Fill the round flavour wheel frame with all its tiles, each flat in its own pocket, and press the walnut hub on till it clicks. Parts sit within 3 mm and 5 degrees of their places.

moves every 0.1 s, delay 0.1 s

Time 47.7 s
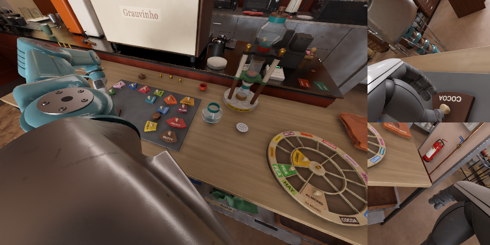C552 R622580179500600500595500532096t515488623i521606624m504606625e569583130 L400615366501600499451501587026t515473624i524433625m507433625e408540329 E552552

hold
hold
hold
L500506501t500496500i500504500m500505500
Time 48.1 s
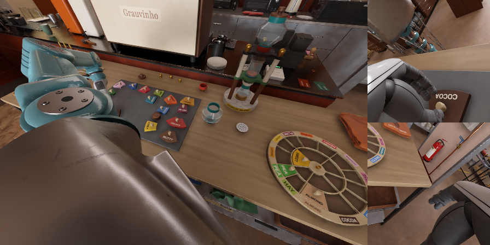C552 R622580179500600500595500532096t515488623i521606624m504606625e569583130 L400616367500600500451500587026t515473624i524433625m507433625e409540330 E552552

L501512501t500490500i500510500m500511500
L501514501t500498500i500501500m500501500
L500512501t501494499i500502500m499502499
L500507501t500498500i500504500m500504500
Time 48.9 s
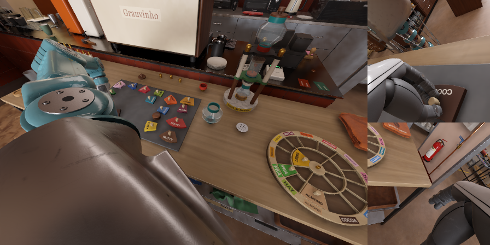C552 R622580179500600500595500532096t515488623i521606624m504606625e569583130 L400622367500600500451500587010t515466625i524441626m507442625e413542333 E552552

Lt501493497m500502499
Lt501492498i499504499m500504500
L500496500m500504499
L500490500
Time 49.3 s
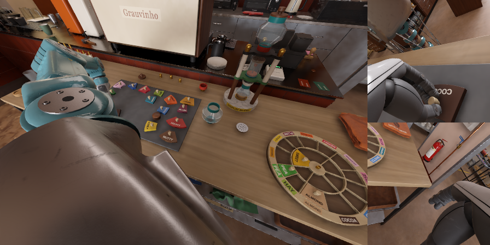C552 R622580179500600500595500532096t515488623i521606624m504606625e569583130 L400622367500600500451500587008t515464624i524441626m507442625e413542333 E552552

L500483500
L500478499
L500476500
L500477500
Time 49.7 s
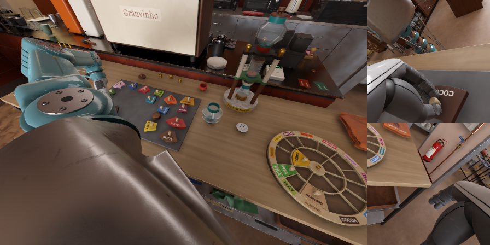C552 R622580179500600500595500532096t515488623i521606624m504606625e569583130 L400614367500600500451500587007t515464624i524441626m507443625e409540330 E552552

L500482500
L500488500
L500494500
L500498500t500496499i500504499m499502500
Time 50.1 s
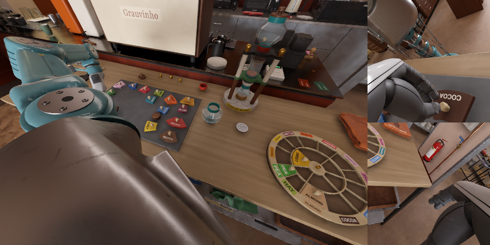C552 R622580179500600500595500532096t515488623i521606624m504606625e569583130 L400607367500600500451500587000t516460623i523444625m507445624e406538327 E552552

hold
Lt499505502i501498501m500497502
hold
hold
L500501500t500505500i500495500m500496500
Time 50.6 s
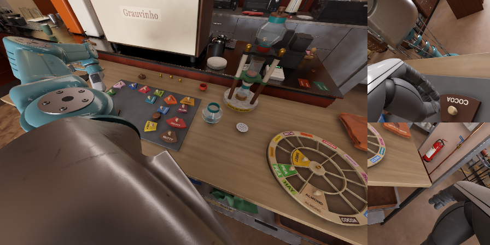C552 R622580179500600500595500532096t515488623i521606624m504606625e569583130 L400607367500600500451500587002t515461624i524444625m506444625e406538327 E552552

L499504500t500510500i500490500m500491500
L499509500t500510500i500490500m500490500
L499512500m500493500
L498514500
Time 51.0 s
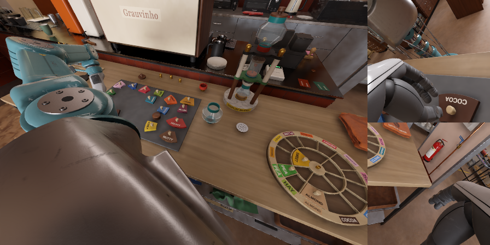C552 R622580179500600500595500532096t515488623i521606624m504606625e569583130 L400609367500600500451500587020t515470624i524436625m506436626e406538327 E552552

L498515500
L499513501t500501500
L500509501
L499505500
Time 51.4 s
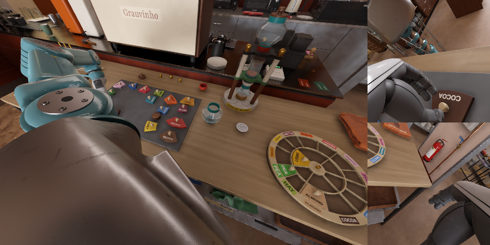C552 R622580179500600500595500532096t515488623i521606624m504606625e569583130 L399615367500600500451500587026t515473624i524433625m506433625e409540330 E552552

hold
hold
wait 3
L501500500
hold
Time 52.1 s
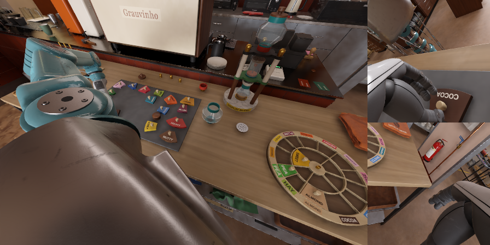C552 R622580179500600500595500532096t515488623i521606624m504606625e569583130 L399616367500600500451500587026t515474624i524433625m506433626e409541330 E552552

hold
hold
L500506499t500495500i500506500m500506500
L500511499t500490500i500511500m500511500
L500514499t500496499i500502499m500502499
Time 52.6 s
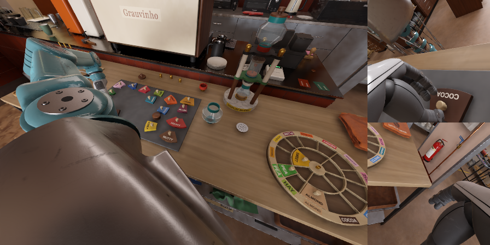C552 R622580179500600500595500532096t515488623i521606624m504606625e569583130 L399617367500600500451500587024t515473624i524434626m506434626e410541331 E552552

L500513500t500499500i500502500m500502500
L500508500t500497500i500503500m500503500
Lt500498500
Lt500496500
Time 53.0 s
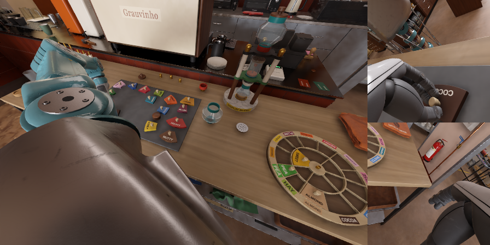C552 R622580179500600500595500532096t515488623i521606624m504606625e569583130 L399622367500600500451500587013t515467624i524440626m506440626e413542333 E552552

Lt500498499i499502499m500501499
Lt501494498i499503498m500502498
Lt501493498
L500499500t501493498i499504499m500503499
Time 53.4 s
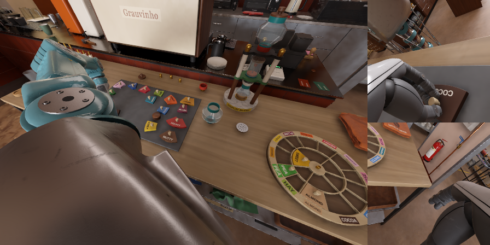C552 R622580179500600500595500532096t515488623i521606624m504606625e569583130 L399622367500600500451500587009t515466624i524442625m506443625e413542333 E552552

L500495500
L500490500500500499500
L500484500
L500479500t500495499
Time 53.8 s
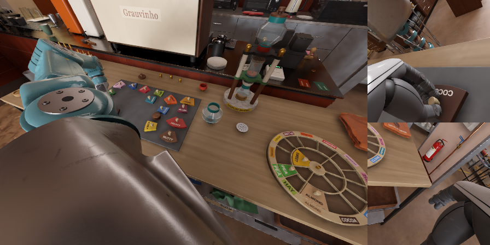C552 R622580179500600500595500532096t515488623i521606624m504606625e569583130 L399620367500600500451500587007t515465624i524442625m506443625e411542332 E552552

L500476500t500497499i499503499m500501500
L500476500
L499481500t501496499
L499487500t501494499i500504499m500502499
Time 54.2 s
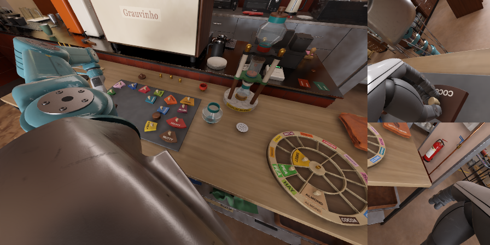C552 R622580179500600500595500532096t515488623i521606624m504606625e569583130 L399611367501600500451500587008t515465624i524442625m506443625e407539328 E552552

L500494500
Lt501493498
hold
hold
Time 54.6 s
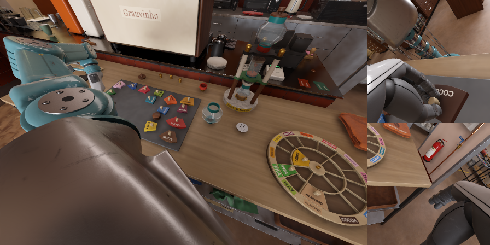C552 R622580179500600500595500532096t515488623i521606624m504606625e569583130 L399607367501600500451500587007t515465624i524442626m507443625e406538327 E552552

Lt501494498 B501498495
B505493482
B510486464
L503498499500500501500 B515480450
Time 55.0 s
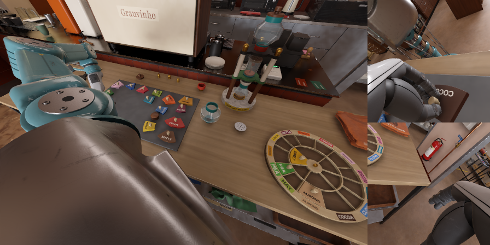C552 R622580179500600500595500531096t515488623i521606624m504606625e570583130 L399608367501600500451500587007t515464624i525442626m507443625e406538327 E552552

B517477443
L500500500 B516477444
B513481451
B509487465
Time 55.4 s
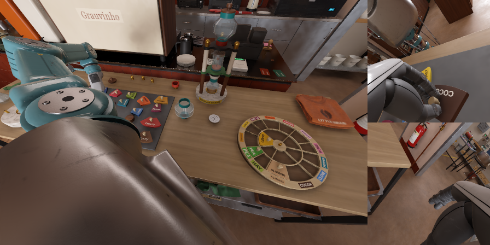C552 R621580179500600500595500532096t515488623i521606624m504606625e569583130 L399607367500600500451500587007t515464624i525442626m507443625e405538327 E552552

B504494484
hold
hold
hold
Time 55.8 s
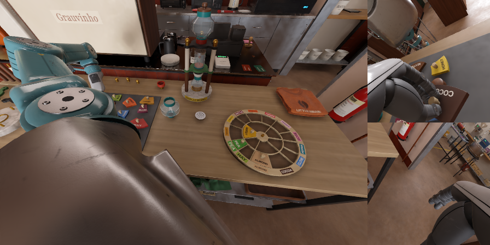C552 R622580179500600500595500532096t515488623i521606624m504606625e569583130 L399607367500600500451500587007t515464624i525442626m507443625e405538327 E552552

hold
hold
hold
L502500498
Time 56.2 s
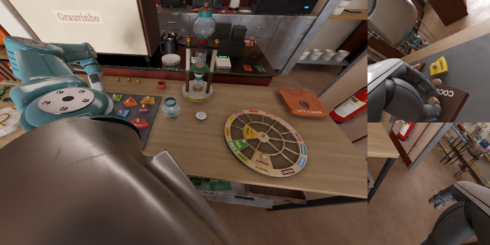C552 R622580179500600500595500532096t515488623i521606624m504606625e569583130 L399607367500600500451500587007t515464624i525442626m507443625e406538327 E552552

L506500495
L515500488i498505498
L526500480500499499500
L539499469
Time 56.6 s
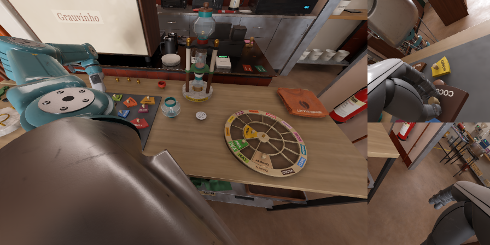C552 R622580179500600500595500532096t515488623i521606624m504606625e569583130 L402607365500600500451500587007t515464624i524442626m507443625e403537323 E552552

L550499462500499499500
L558499458500498500500
L562499457500497499500
L564499458499497499500
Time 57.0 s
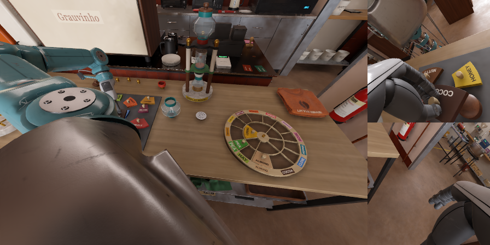C552 R622580179500600500595500531096t515488623i521606624m504606625e569583130 L422607350500600501450499586007t515465624i524442625m507443625e395532311 E552552

L565499460499497499500e499501498
L567500462499497499500e503504507
L567500464499496499500e508505515
L568500466499496499500
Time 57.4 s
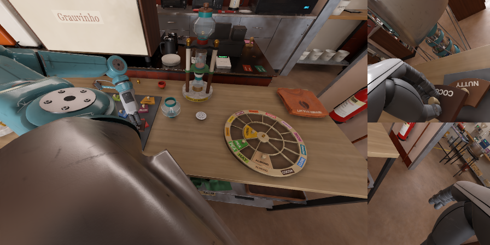C552 R622580179500600500595500531096t515488623i521606624m504606625e569583130 L449607333499600501446499584007t515465624i524442625m507443625e394532310 E552552

L570499467500496499500
L571499469500496498500
L571500471499495498500
L572500474499494499500
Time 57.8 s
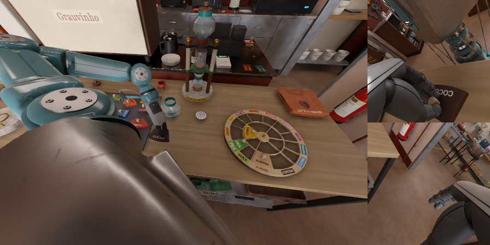C552 R621580179500600500595500532096t515488623i521606624m504606625e569583130 L478606319500600501442499581007t515465624i524442625m507443625e402534323 E552552

L573499475500494499500
L574499477500494499500e569518542
L575499479500494499500e576516535
L576500482500494499500e578512527
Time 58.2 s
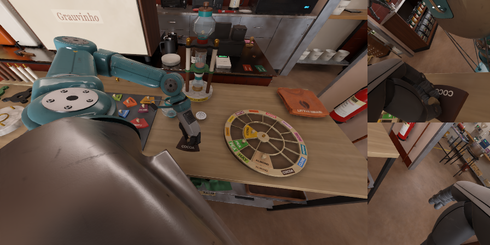C552 R622580179500600500595500531096t515488623i521606624m504606625e569583130 L508607308500600500435499576007t515465624i524442625m507443625e427542342 E552552

L576500484499493499500e580510516
L576499486500493499500
L577499488500492499500
L577500490500492499500
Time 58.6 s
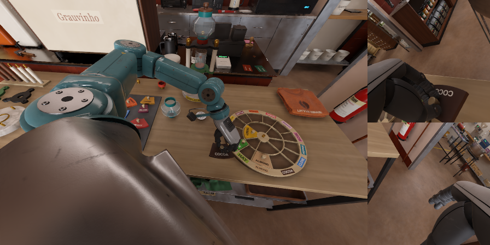C552 R622580179500600500595500531096t515488623i521606624m504606625e569583130 L539607301499600500428500570007t515465624i524442625m507443625e460547350 E552552

L578500492500492499500
L577500494501492499500e566502479
L576502496501492499500e563501473
L569507498501492499500
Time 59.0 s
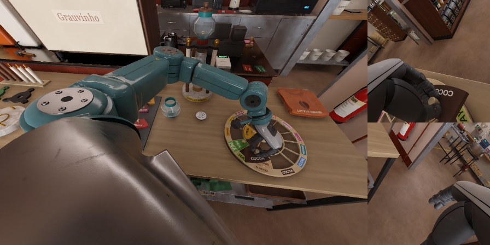C552 R622580179500600500595500531096t515488623i521606624m504606625e569583130 L571606298499600499421500561007t515465624i524442625m507443625e489549344 E552552

L559511499501493498500
L543516500501495499500
L528518501500497499500
L514515501500498499500
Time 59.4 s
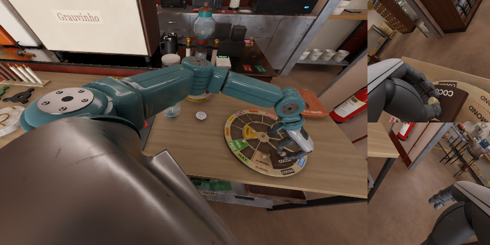C552 R622580179500600500595500531096t515488623i521606624m504606625e569583130 L595611297500600500416500554007t515465624i524442625m507443625e509552332 E552552

L505511501
L502506501
hold
L500500500
